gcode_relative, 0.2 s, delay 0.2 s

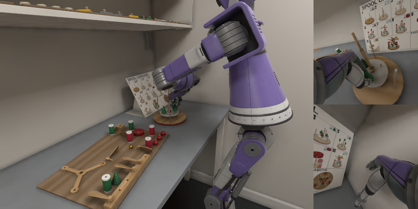R 490 -400 172, 27 -32 -91, 59 -69 42, 96, tips 15 -12 123, 21 106 124, 4 106 125, -13 107 122. L 387 -85 96, 10 -19 -98, -85 -52 1, 10, tips 15 -28 124, 15 -62 126, 7 -45 63, -10 -42 56. Base. Camera -135 899 501, 53 -78 -33, -84 -54 -4

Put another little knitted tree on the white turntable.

T2 G91 G1 X-0.1 Y0.1 Z-4.8 A0.0 B0.0 C0.0 S0.0
